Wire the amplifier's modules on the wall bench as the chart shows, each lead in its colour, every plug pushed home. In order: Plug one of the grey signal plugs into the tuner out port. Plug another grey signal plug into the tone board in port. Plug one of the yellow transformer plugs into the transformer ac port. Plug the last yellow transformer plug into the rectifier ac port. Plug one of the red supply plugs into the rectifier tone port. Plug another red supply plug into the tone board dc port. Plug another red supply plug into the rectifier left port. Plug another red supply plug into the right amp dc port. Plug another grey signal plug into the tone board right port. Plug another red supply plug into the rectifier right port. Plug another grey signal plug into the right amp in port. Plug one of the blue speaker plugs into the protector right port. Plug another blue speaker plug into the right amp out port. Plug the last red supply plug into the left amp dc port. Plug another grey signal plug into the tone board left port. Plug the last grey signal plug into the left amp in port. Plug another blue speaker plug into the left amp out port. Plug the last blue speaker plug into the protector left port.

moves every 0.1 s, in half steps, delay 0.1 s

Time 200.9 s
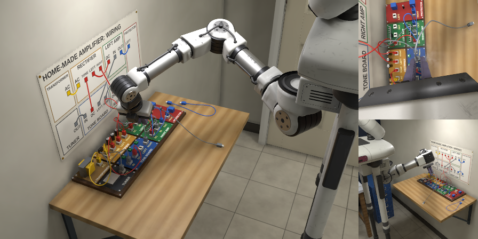C537 R461704517516586548595500468013e530632536

R478600506514518496500e445548466
R491586504508510498500e466550483
R496564502504504498500e481540493
R500542500e489524496
R500520500
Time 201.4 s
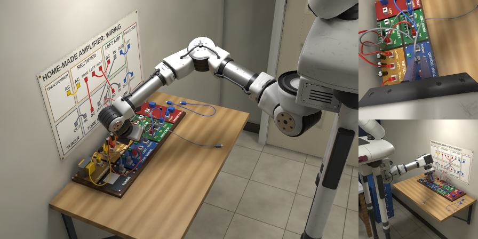C537 R457725518525581553590501457013e516644528

R503506501500500500500
hold
R500500500
hold
hold
R500506500
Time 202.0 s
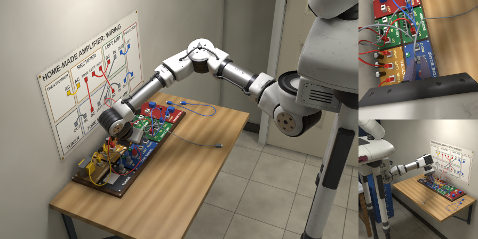C537 R457726518525581553590501457013e515645527

R500512500
R500516500
R500514500
R500514500
R500514500
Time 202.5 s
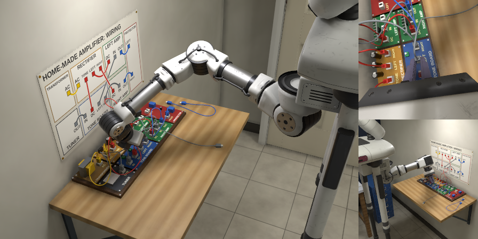C537 R457729518525581553590501457013e515647527

R500514500
R499514498
R499514498499500498500
hold
hold
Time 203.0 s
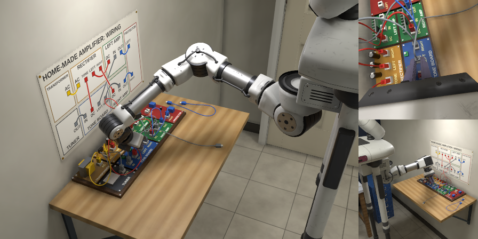C537 R457731518526580554590500456013e514648527

R500516500
R500522500
R500526500
R500522500
R500524500
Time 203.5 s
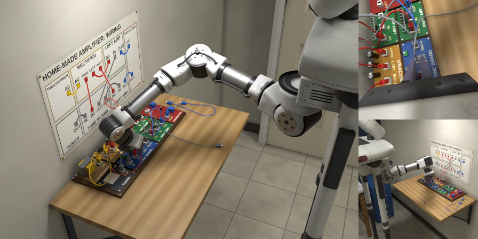C537 R457732518526580555590501456013e513649527

hold
hold
R500514500
R500506500495500503512
R500504500e504494505
hold
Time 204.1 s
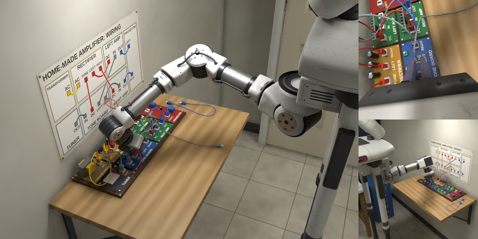C537 R457732518526580554590501456013e513649527

hold
hold
hold
R500502500
R500498500500500500500
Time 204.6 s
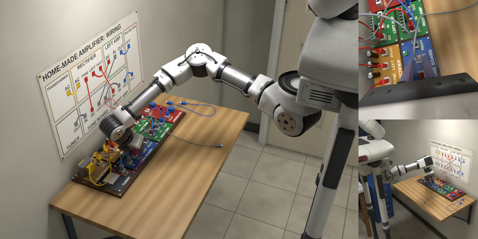C537 R457733518525581553590501456025e514649527

R500496500
R498486496500498500500
R498470492
R498440486498496501500
R498412481498490501500e514444498
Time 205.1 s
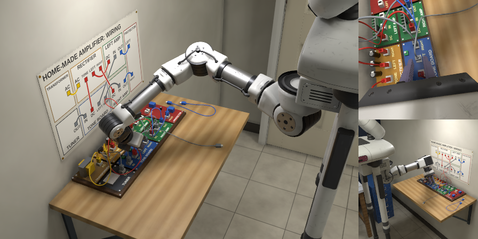C537 R457729517525581553590501457025e514647527

R503390479498484501500e524428500
R512386479496476502500e538422506
R532400487492462502500e563426526
R549426497487450501500e584454551
R562462509485444500500e601488574
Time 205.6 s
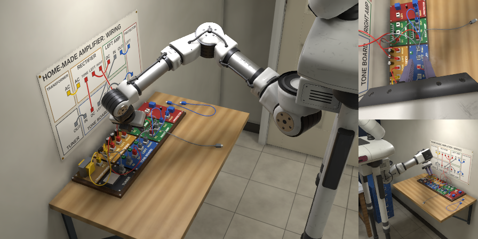C537 R459704512513583554597501475025e523630529

R568494517482440500500e610526583
R571516520480440496500e617550584
R572524522478442495500e622550571
R570528522476444491500e627544560
R572532522474444488500e622544544
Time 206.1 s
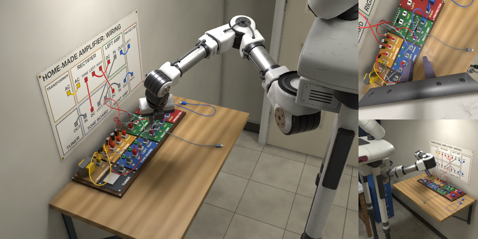C537 R477701516489591540596500527025e552635549

R569534521473446484500e615550534
R567534521471448480500e601546521
R567536520471450476500
R564534519473452471500
R561534518473454466500
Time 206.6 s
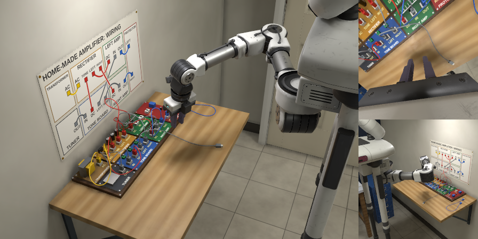C537 R495710521490599510573500569025e580647557

R559534517474456464500e507512501
R554534517476458458500e485498500
R551530516479460455500
R546530514482464451500
R544530513483466449500e432498496
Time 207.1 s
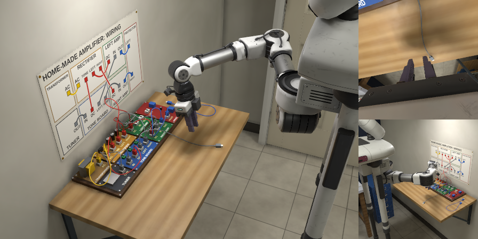C537 R510718525525596489541500591025e581651558

R540532510485470445500e413468488
R537530509490472445500e399454479
R530530508491478447500e394466472
R523528507493482452500e403492472
R515522504496488464500e428508478
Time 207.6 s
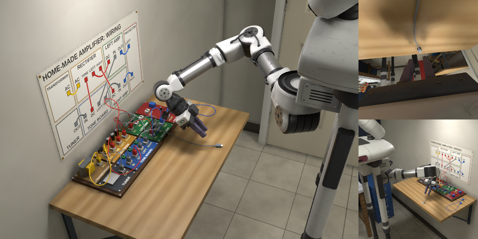C537 R520726528568572490516499599025e558646554

R509514500500492476500e454514486
R504506500e477508493
Re492500497
R500500500500500500500
hold
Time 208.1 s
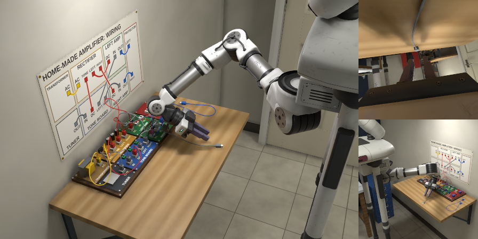C537 R522730528581558493509499600025e548647551

R502502499
R511504499
R521510497500498500500
R536520496498496501500
R544530495498494501500
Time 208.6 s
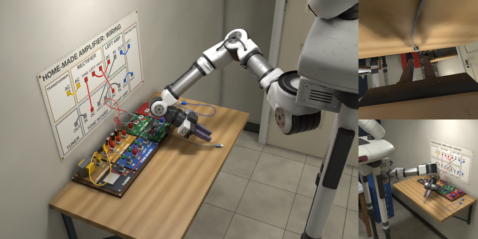C537 R525731528582557494508499600025e549647551

R540534495
R525532497
R513526499e498510501
R506518499
R502508499
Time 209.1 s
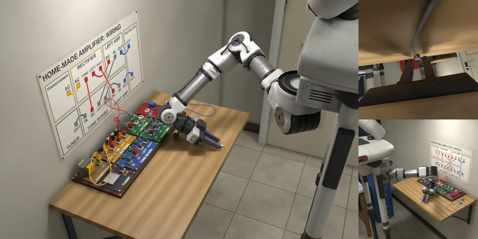C537 R532739527582557495506499600025e553651553

hold
hold
R500500500500500500475
hold
hold
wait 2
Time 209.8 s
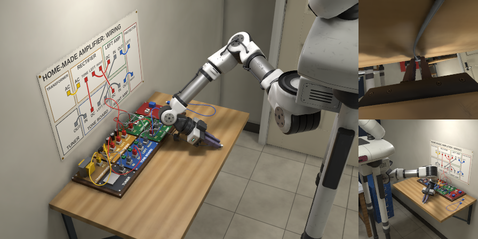C537 R532739527582558495506500600013e552651553

hold
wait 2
R498490501500498504500
R496476502500498509500
R487452506500498520500
R475432512501498530500
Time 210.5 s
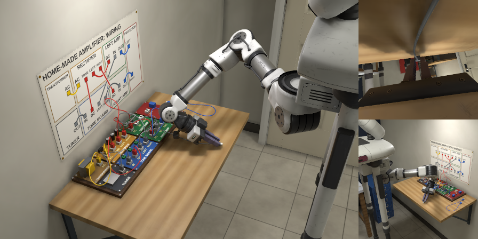C537 R532736527579561496505500600013e554649553

R452418520502494541500e557418493
R433416527501490548500e554422488
R418422532500486551500e556458496
R410430535497484550500e554494506
R404440540495478551500
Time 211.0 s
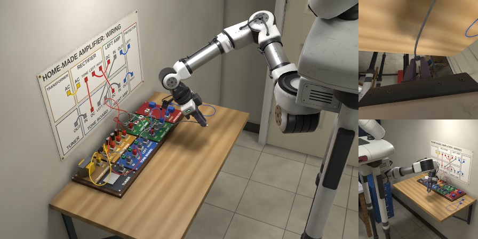C537 R516716533549587502496500600013e568632552

R400446542495474551500
R398454541492470550500e523512507
R398460541490466549500e518524509
R398468541486462546500e510538513
R400474540483460543500e502552514
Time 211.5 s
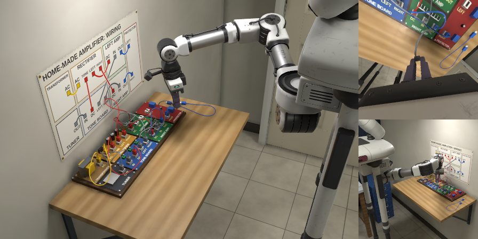C537 R491703544506600502470500596013e575635554

R403482539481458540500e489560514
R407492537480456538500e479568512
R412500534479452534500e464570508
R416510533476450529500e444574502
R421526530476450524500e427574495
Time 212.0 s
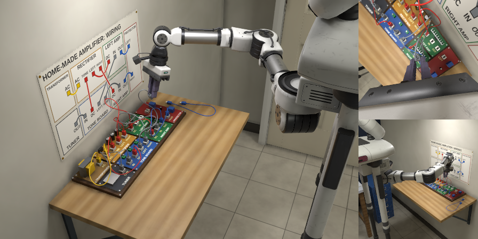C537 R467699554477595480435501576013e571650557

R429548527475452523500e417570488
R439574522475458518500
R455594517478464515500
R473600508485476509500
R486588504489488505500
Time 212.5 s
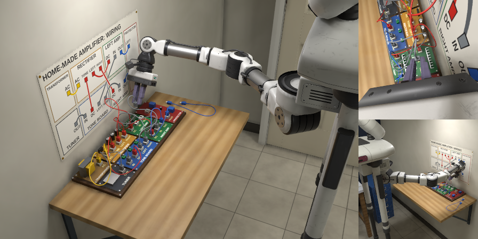C537 R452715560475583451411500546013e550669553

R496564500495496503500
R499540498496498502500e497514495
R500520500e501504497
hold
hold
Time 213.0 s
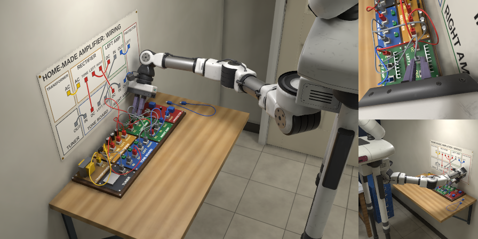C537 R450727560475581446410500543013e545676550

hold
R499506498
R499514498
R499516498
R500514500
R500512500
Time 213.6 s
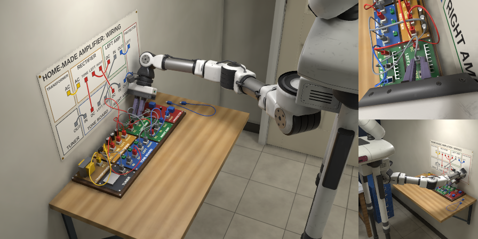C537 R450729560475581446410501543013e545678549

R500514500
R500514500
R499516498
hold
R499514498502500499500
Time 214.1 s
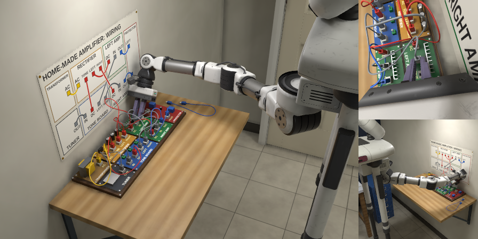C537 R450731560474580446410500543013e544679549

hold
hold
R499516498
R499522498
R499526498
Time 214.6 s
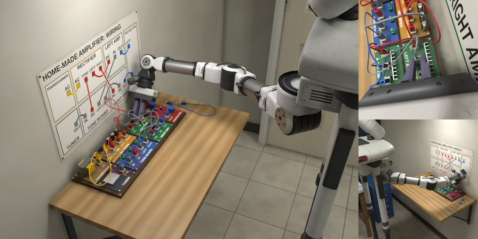C537 R450731560474580446410500543013e545679549

R499524498
R499524498
hold
hold
R499514498
R499504498503500496512
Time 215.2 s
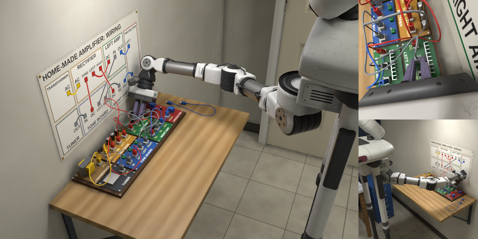C537 R450732560474580446410500543013e544680549

R499502498
hold
hold
hold
hold
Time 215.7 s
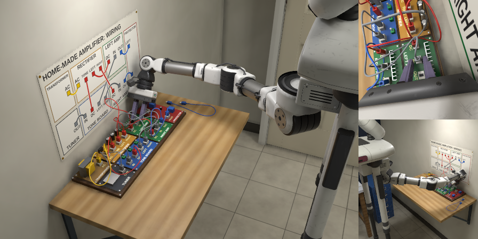C537 R450733560475581447410500543025e545680549

R501498502
R502486504
R505468506504502498500
R511440515507506497500e523458516
R518414520511510495500
R529396524515522491500
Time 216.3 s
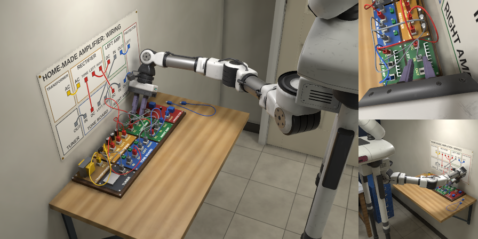C537 R452724562475583451411500546025e547676551

R537394522518534487500e563430526
R543410522520546486500e571428524
R544428519517552485500e571430515
R543450517515556484500e562438509
R542466514512558483500e550444503
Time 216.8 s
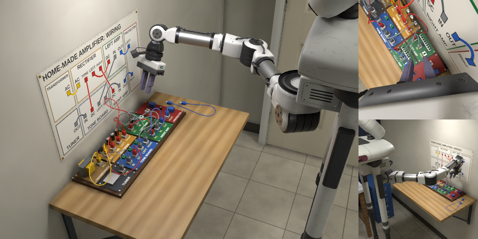C537 R462701568471593475433500575025e563658556

R538474511509560482500
R538482511509560481500
R536488512506560480500
R534494511504560480500e507458492
R531496510502560481500e502458490
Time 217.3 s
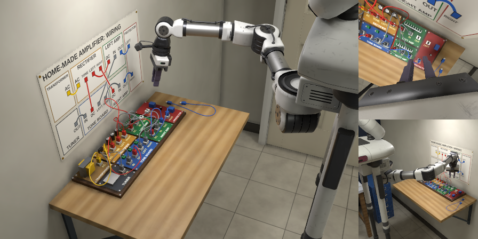C537 R472695571480598496481500598025e572645556

R531496510500560480500e493462490
R529498511498560481500e485472492
R528500513495558480500e485478492
R528500513493558481500
R526498514492560482500
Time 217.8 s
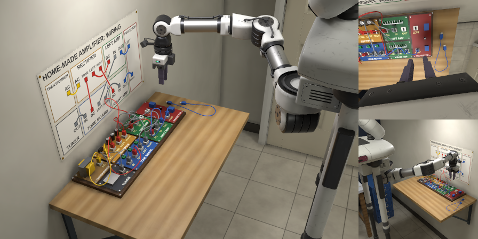C537 R480695574497600501534500594025e570637554

R526500514491560485500
R525502515489560485500e485494496
R523502516487560486500
R523500516487558486500
R521502517485558487500
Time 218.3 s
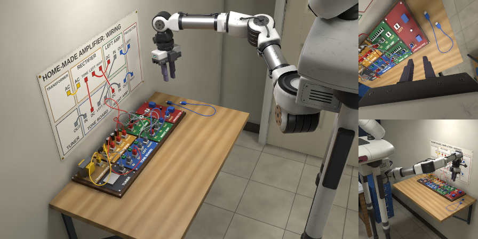C537 R486695577508599489578500563025e566635553

R522504518482560491500
R520506519481560493500e504514505
R522506518482558495500
R520506519482558495500
R520508519481560498500
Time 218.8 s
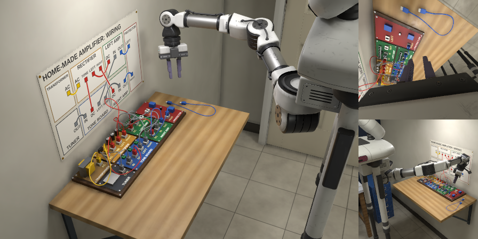C537 R492696582505595470599500514025e567639554

R518510520480560500500e534514506
R518512520482560504500e544514508
R520512519482558504500e553520509
R520516519483558506500e562520506
R518518520483560510500e571518505
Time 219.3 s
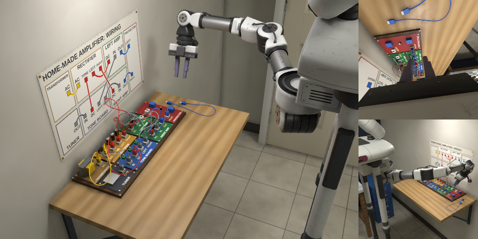C537 R497699587483589457592499462025e576644556

R520522519484560512500
R521524521485560511500
R521530521486560513500
R522536518487560515500e591522486
R522540518490560516500e592516479
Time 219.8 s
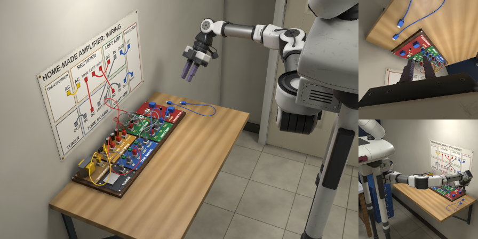C537 R502705592452580464559499419025e596650556

R522544518492558517500
R522548518493558519500
R524554518496560520500
R521558517499560521500e570520470
R516560515500554520500e549516477
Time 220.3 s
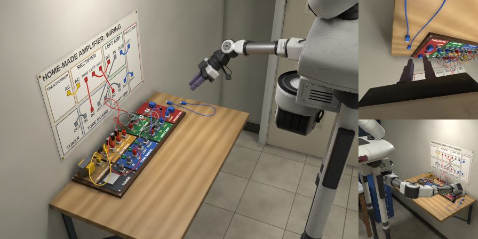C537 R508718597428569492510499400025e618656550

R510558513500548520500e534510482
R504546509501536517500e519506489
R501532506503522512500e505510497
R498512505503510505500e504500498
hold
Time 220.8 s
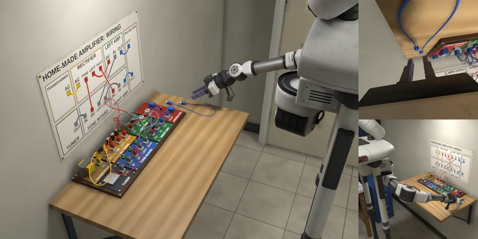C537 R510730600420558518477499403025e626659546

hold
hold
R490502502
R479506503
R461518507502500499500
